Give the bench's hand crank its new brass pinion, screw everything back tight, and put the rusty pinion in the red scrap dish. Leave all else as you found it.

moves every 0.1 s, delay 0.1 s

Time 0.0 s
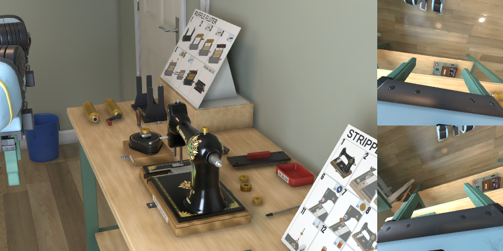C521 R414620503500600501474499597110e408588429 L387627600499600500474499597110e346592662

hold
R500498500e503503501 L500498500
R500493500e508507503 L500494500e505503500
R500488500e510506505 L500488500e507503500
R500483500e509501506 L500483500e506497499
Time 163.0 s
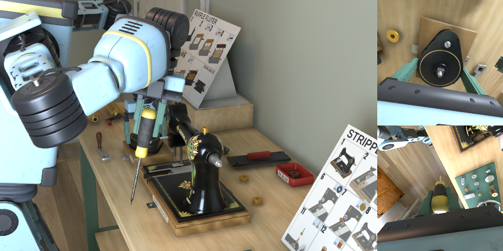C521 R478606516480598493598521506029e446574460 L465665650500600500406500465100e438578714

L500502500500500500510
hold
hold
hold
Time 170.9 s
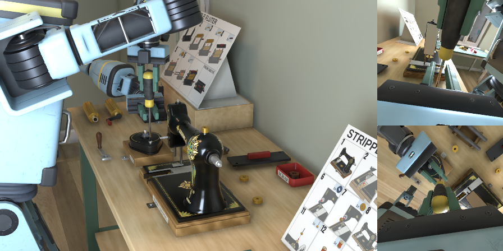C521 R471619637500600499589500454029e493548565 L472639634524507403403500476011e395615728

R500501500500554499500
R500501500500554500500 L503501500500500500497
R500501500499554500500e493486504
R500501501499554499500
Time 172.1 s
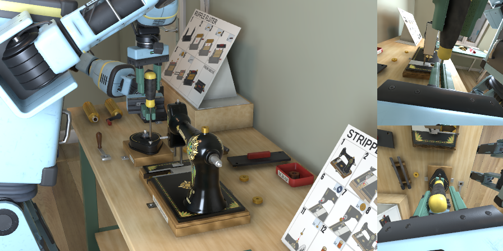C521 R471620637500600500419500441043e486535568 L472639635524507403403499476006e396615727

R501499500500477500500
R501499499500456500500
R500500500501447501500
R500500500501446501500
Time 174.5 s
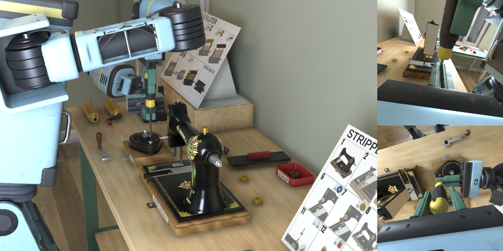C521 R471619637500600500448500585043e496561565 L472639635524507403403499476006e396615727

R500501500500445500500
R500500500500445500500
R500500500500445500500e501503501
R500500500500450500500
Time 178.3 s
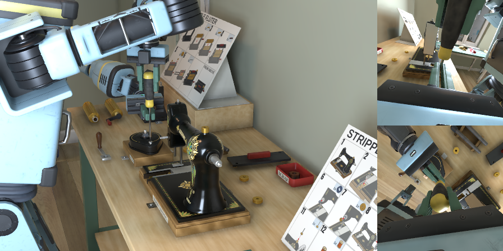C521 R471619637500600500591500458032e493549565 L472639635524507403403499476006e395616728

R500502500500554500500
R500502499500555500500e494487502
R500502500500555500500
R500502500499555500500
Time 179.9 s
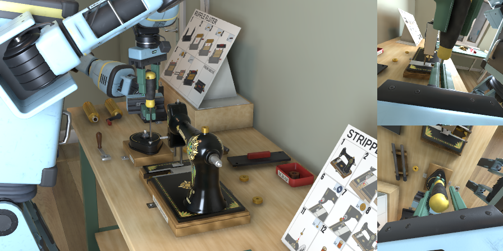C521 R471620637500600500455500411043e489540567 L472639635524506403403500476006e396616728

R500500500500446500500
R500500500500445500500
R500500500500445501500
R500500500500445501500
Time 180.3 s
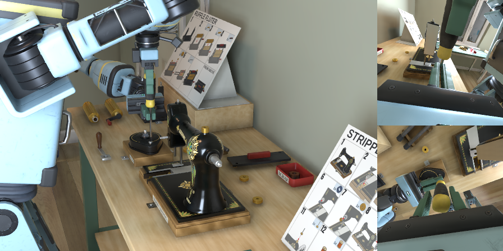C521 R471620637500600500536500407043e492547566 L472639635524506403403500476006e396616728

R500501500500445500500e503509499
R500500500501446500500
R499500500501446500500
R500501500500446500500
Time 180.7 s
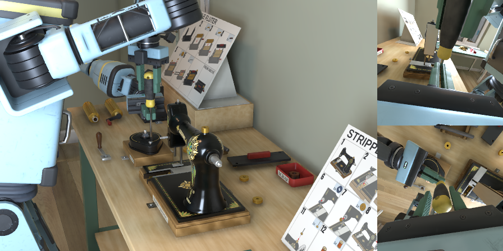C521 R471619637500600500593500464043e494551565 L472639635524506403403500476006e396616727

R500500500500446500500
R500500500500445501500
R500500500500445501500e502507499
R500500500500446500500
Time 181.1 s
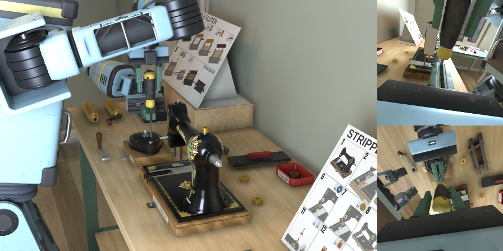C521 R471620637500600500589500546043e495555565 L472639635524507403403500476006e396616727

R500500500501446500500
R500500500501446500500
R500500500500446500500
R500500500500445500500
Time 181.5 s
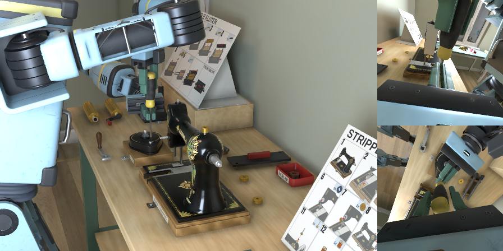C521 R471620637500600501527499596043e496559564 L472639635524507403403500476006e396616727

R500500500500445500500e501505501
R500500500500446500500
R500500500500446500500
R500500500500445500500
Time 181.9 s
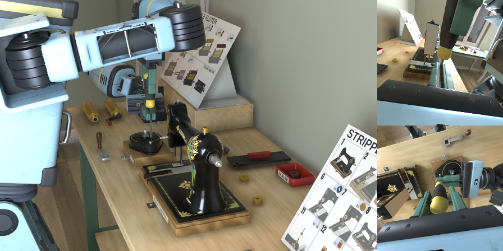C521 R471620637500600500446500584043e497562565 L472639635524507403403500476006e396616727

R500500500500446501500
R500500500500445501500e500503501
R500500500500446500500
R500500500500450500500
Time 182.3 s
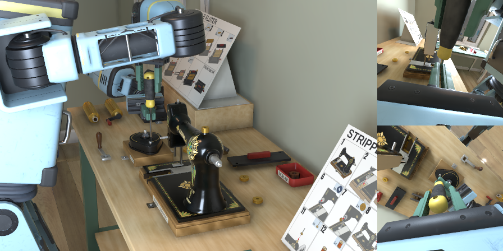C521 R471619637500600500401500516043e497564565 L472639635524506403403500476006e396616727

R499500500500469500500
R500500500500489500500
hold
R500500500500500500460
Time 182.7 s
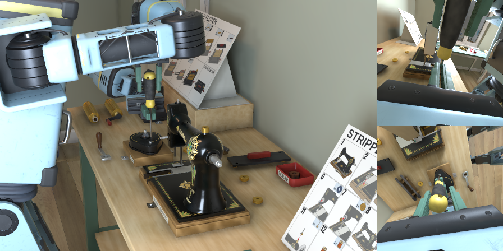C521 R471619637500600500402500478043e497565565 L472639635524506403403500476006e396616727

R500500500500500500460
R500500500500500500460
R500500500500500500490
R500500500500500500490
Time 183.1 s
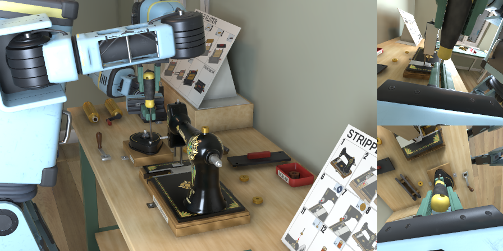C521 R471619637500600500402500478034e497565565 L472639635524506403403500476006e396616727

R500500500500500500490
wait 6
R499501500
hold
hold
hold
R499501500500524500500
R499502500500547500500
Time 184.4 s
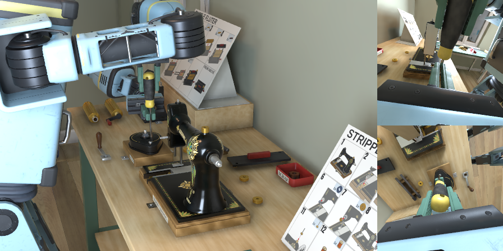C521 R471619637500600500402500483034e497565565 L472639635524506403403500476006e396616727

R499502500500554500500
R500502500500554500500e499493500
R500502500500554500500
R499501500500555500500
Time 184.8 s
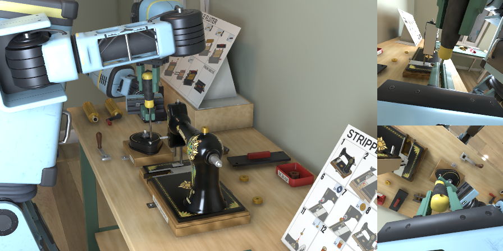C521 R471620637500600500420500560034e496562565 L471639635524506403403500476006e395616727

R499501500500555500500
R499501500500554500500
R499501501500555500500e498492502
R499501501500555500500
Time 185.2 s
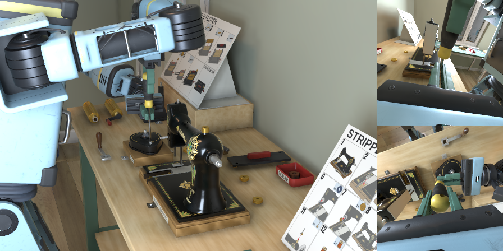C521 R471620637500600500491500600034e496560564 L471639635523506403403500477006e395615728

R499501500500554500500
R499501500500555500500
R499501500500555500500
R499501501499554500500e497490503
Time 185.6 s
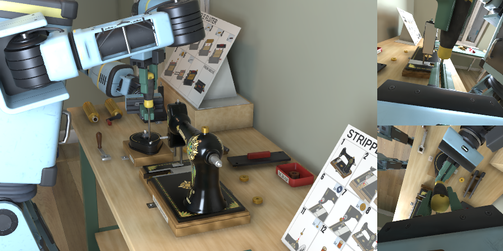C521 R471620637500600500568500573034e496557564 L471639635523507403403499477006e395615728

R499501501499554500500
R499501500500555500500
R499502500500555500500
R499502500500554500500e496489502
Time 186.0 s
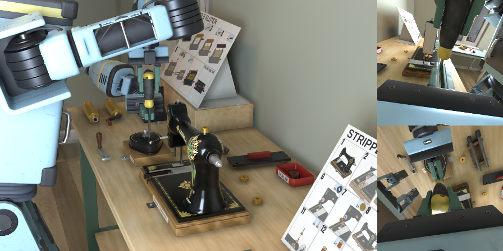C521 R471620637500600500600500498034e495553565 L471639635523507403403499477006e395615728

R499502500500554500500
R499502500500555500500
R499502500499554500500
R500502500499554500500
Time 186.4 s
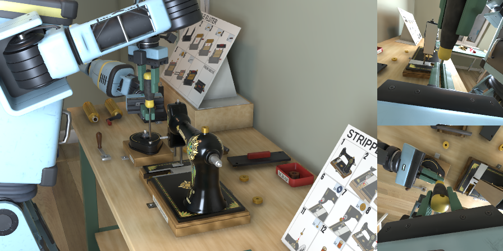C521 R471620637501600500566500425034e493548565 L471639635524507403403499476006e395615728

R500502500500555500500e494487503
R499502500500555500500
R499502500499555500500
R500502500499555500500
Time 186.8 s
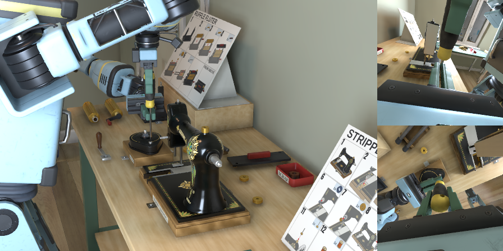C521 R471620637500600500489500401034e490542566 L472639635524506403403500476006e395616727

R500502500499554500500
R499502500499551500510
R499502500499532500500
hold
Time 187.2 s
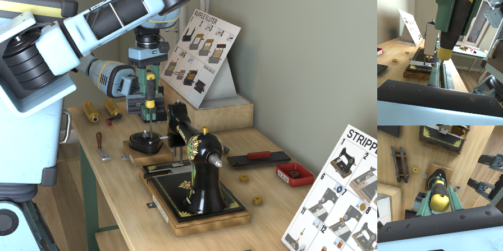C521 R471620637500600500423500436044e488538568 L472639635524506403403500476006e396616727

hold
R500499500500496500500
R500500500500477500500e502502499
R500500500501457500500
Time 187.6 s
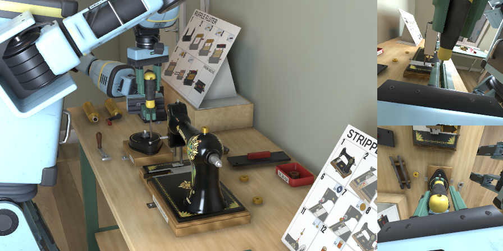C521 R471620637500600500425500434044e488539568 L472639635524506403403500476006e396616727

R500500500501448500500
R500499500500446500500
R500500500500445500500
R500500500500446500500
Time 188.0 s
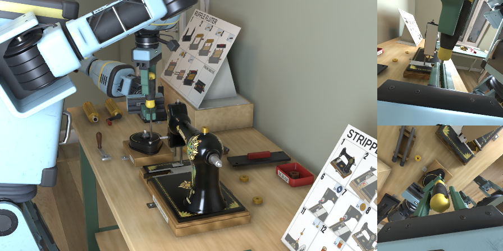C521 R471620637500600500495500400044e491545566 L472639635524507403403500476006e396616728

R500500500500447500500
R500500500501446500500
R500500500501446501500e503509498
R500500500500446501500
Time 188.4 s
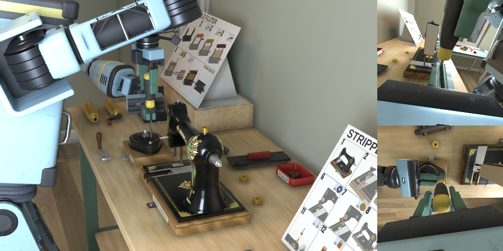C521 R471620637500600500569500428044e493550565 L472639635524506403403500476006e396616727

R500500501500446500500
R500502500500446500500
R500500500501446500500
R500499500501446500500
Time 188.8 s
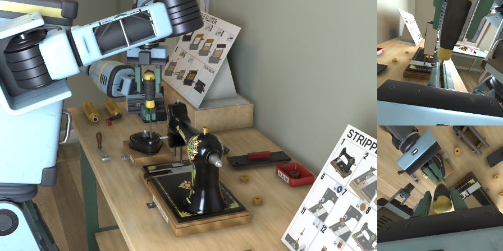C521 R471620637500600500600500502044e495554565 L472639635524506403403500476006e396616727

R499500500500446500500
R500500500500446500500e501505500
R500500500500446501500
R500500500500447500500
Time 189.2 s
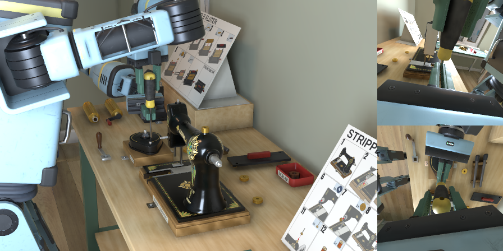C521 R471620637500600500566500575044e496557565 L472639635524506403403500476006e396616727

R500500500500446500500
R500499500500446500500
R500500500500446500500
R500500500500449501500
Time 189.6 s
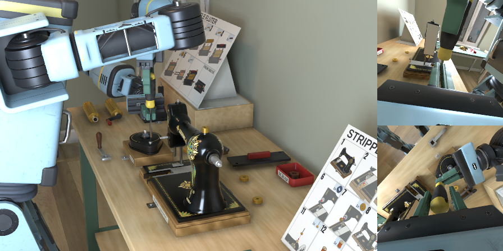C521 R471620637500600500490500599044e496561565 L472639635524506403403500476006e396616727

R500500500500468501500
hold
hold
R500500500500500499460
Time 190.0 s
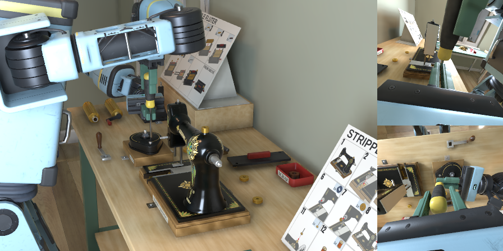C521 R471620637499600500453500588044e496562565 L472639635524506403403500476006e396616727

R500500500500500500460
R500500500500500500466
hold
hold
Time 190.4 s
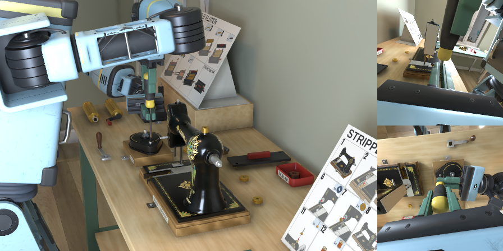C521 R471620637500600500453500588029e496562565 L472639635524506403403500476006e395616727

hold
R499501501500523500500e499494500
R499502501500546500500
R500502500500553500500
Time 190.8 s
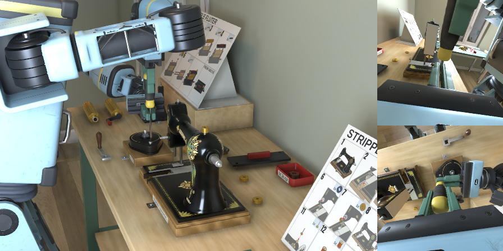C521 R471620637500600500485500599029e496560565 L472639635524506403403500476006e395616727

R500502500500554500500
R500502500500555500500
R500502500500554500500e499492500
R500502500500554500500
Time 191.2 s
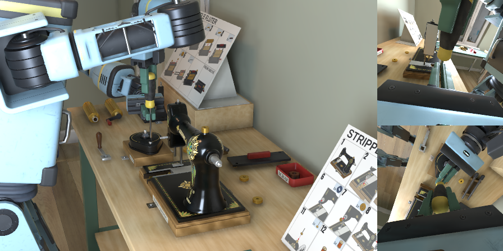C521 R471620637500600500563500578029e496557565 L472639634524506403403500476006e396616727

R499502500500555500500
R499502499500554500500
R499502500500554500500
R499502500499554500500e497489502
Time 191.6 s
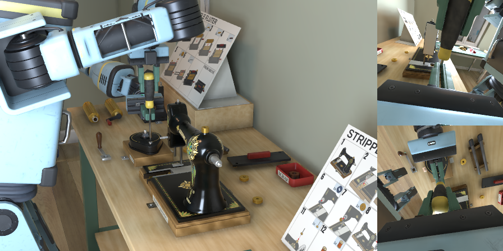C521 R471620637500600500600500506029e495554565 L471639635524506403403500476006e395616728

R499502500499554500500
R499502500499554500500
R499502499500554500500
R499502499500554500500
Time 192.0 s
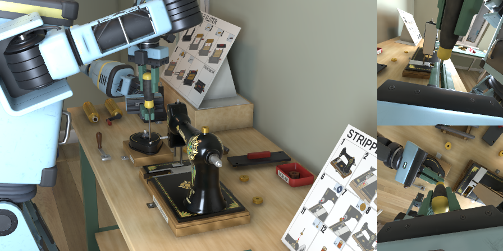C521 R471620637500600500572500431029e494550565 L471639635523506403403499477006e395616728

R499502500499554500500
R498502500499554500500e493487505
R498502500499554500500
R498502500499554500500
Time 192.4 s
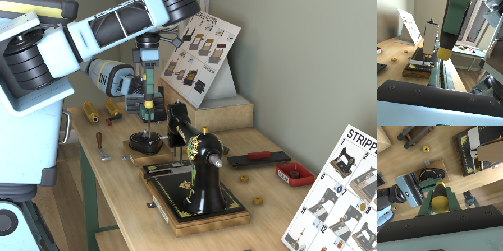C521 R471620637501600500498500400029e491544566 L471639635523507403403500477006e395615728

R498502500499555500500
R498502500500554500500
R498502500500550500514
R499502500500531500500
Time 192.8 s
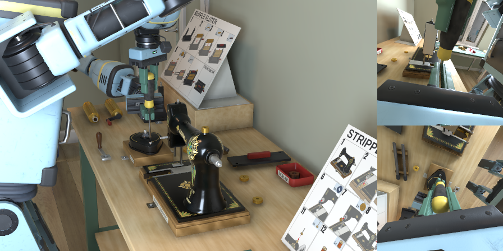C521 R471620637500600500426501433032e489539567 L471639635524506403403500476006e395615728

R499502500
hold
R500500500500496501500
R500499500500477501500
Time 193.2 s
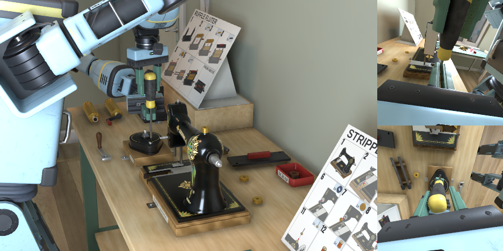C521 R471620637500600500421500438043e488539567 L472639635524506403403499476006e396616727

R500500500500457500500e505509498
R500500500500447500500
R500500500500445500500
R501500500500446500500
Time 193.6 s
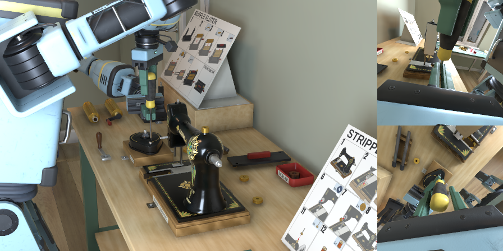C521 R471620637500600500484500401043e491544566 L472639635524506403403499476006e396616727

R500500500500446500500
R500500500501445500500
R500500500501446501500e504509498
R500500500500446501500
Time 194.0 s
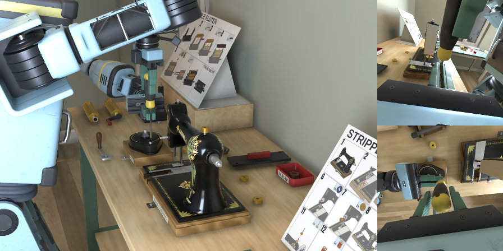C521 R471620637500600500562500422043e493549565 L472639635524506403403499476006e396616727

R500500501500446500500
R500500500500446500500
R500500500500446500500
R500500500501445500500
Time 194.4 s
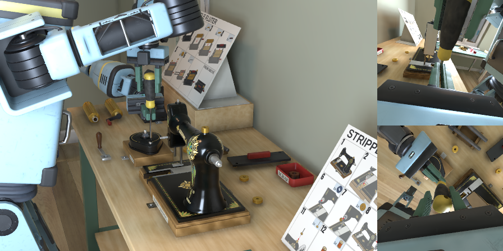C521 R471620637500600500600500492043e495554565 L472639635524506403403499476006e396616727

R500500500501445501500
R500500500500446501500e501506500
R500500500500446500500
R500500500500445500500
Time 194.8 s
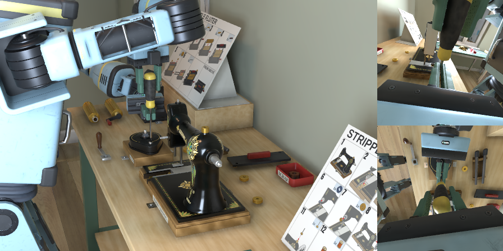C521 R471620637500600500573500569043e495557565 L472639635524506403403499476006e396615727

R500501500500445500500
R500500500501446500500
R500500500500446500500
R500500500500446500500
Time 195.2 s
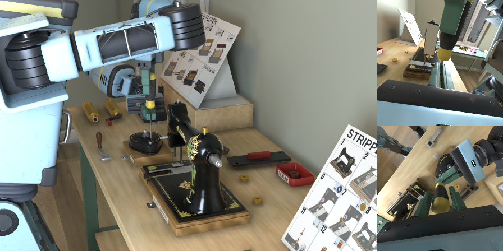C521 R471620637500600500497500600043e496561565 L472639635524507403403499476006e396616727

R500500500500450501500e501503500
R500500500500469501500
hold
hold
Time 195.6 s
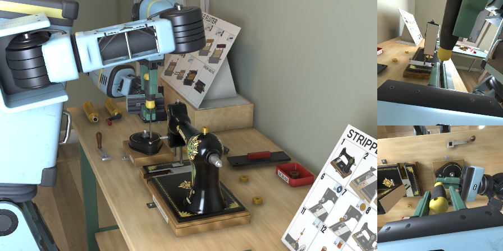C521 R471620637499600500451500587043e497562565 L472639635524506403403499476006e396616728

R500500500500500500460
R500500500500500500460
R500500500500500500460
R500500500500500500490
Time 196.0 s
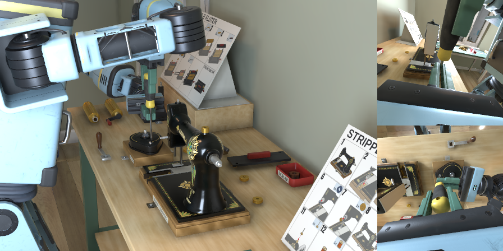C521 R471620637499600500451500587033e497562565 L472639635524506403403500476006e396616728

R500500500500500500490
R500500500500500500490
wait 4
R500501500500523499500
R500502500500547499500
R500502500500554500500
R500502500500554500500
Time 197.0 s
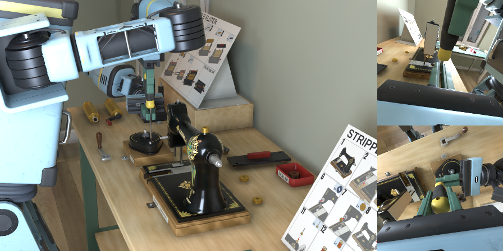C521 R471620637500600500494500600033e496561565 L472639635524507403403499476006e396615728

R500502500500555500500e498492500
R500502500500555500500
R500502500500555500500
R500502500500555500500
